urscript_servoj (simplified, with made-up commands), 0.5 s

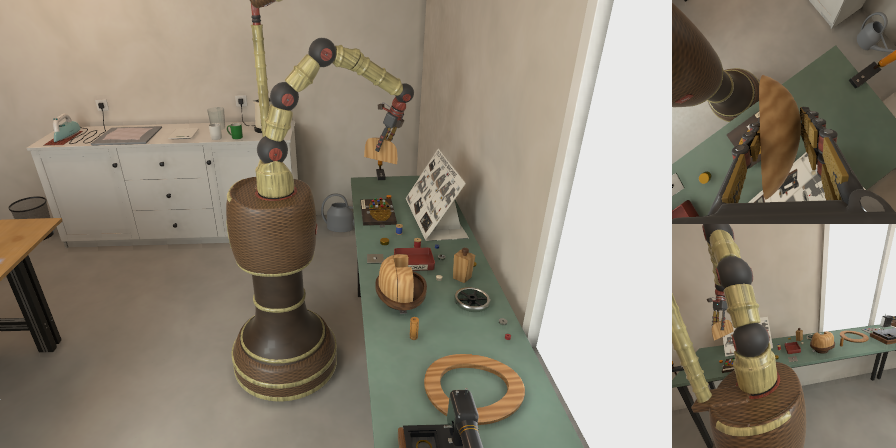R joints -23 18 18 88 19 71 44, 493 291 311, -34 18 -92, 49 87 -1, 49. Torso joints 265. Base. Camera 457 -1891 1083, -8 87 -48, 100 7 -3
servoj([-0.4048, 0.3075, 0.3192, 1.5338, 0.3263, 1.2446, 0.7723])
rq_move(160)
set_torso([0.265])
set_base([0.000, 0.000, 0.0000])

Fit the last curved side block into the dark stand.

servoj([-0.3417, 0.1262, 0.3871, 1.7558, 0.4504, 1.0174, 1.0800])
rq_move(181)
